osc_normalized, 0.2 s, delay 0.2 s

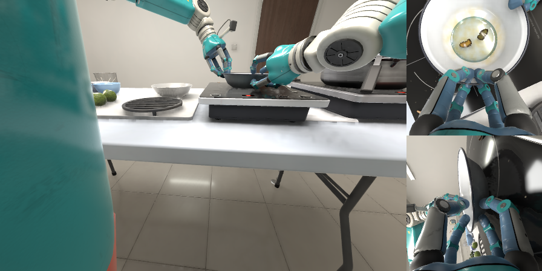R 536 301 855, 39 87 -29, -73 11 -68, 25, tips 0 -19 123, 20 0 123, 0 19 123, -19 0 123. L 542 439 858, 19 -51 -84, -45 -80 38, 2, tips 0 8 122, 7 0 122, 0 -8 123, -8 0 123. Camera 138 71 875, 57 69 -44, 77 -63 0

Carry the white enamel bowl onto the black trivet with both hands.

[0.000, 0.000, 0.000, 0.000, 0.000, 0.000, 0.71, 0.000, 0.015, 0.000, 0.000, 0.000, 0.000, 0.000, 0.025, 0.002, 0.016, 0.000, 0.001, 0.000, 0.000, 0.000, 0.000, 0.000, 0.000, 1.00, 0.000, 0.000, 0.000, 0.000, 0.000, 0.000, 0.000, 0.000, 0.000, 0.000, 0.000, 0.000]
